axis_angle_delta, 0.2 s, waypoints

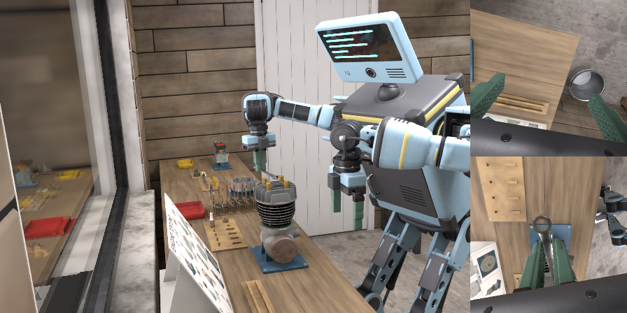R 435 -288 280, -1 2 -100, -99 12 1, 12. L 507 207 264, 0 -1 -100, 34 94 -1, 110. Base. Camera 1253 959 672, -49 -84 -23, -86 51 -6

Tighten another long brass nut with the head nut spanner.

right position: -0.4 0.2 0.0; rotation: 0.84 -0.18 0.51 0.1; gripper: 0.0
left position: 0.0 0.0 0.0
base: 0.0 0.0 0.0
